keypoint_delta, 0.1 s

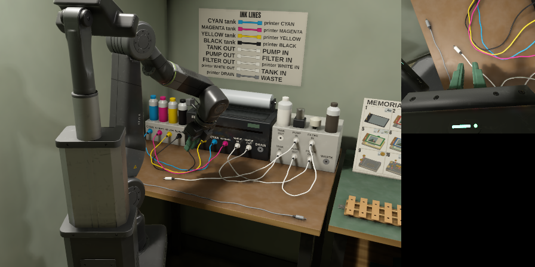R -38 588 1345, -38 87 32, 65 0 76, 15. Camera 737, 0 37 93, 100 0 0

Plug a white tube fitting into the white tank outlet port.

R466536499494500482486500488
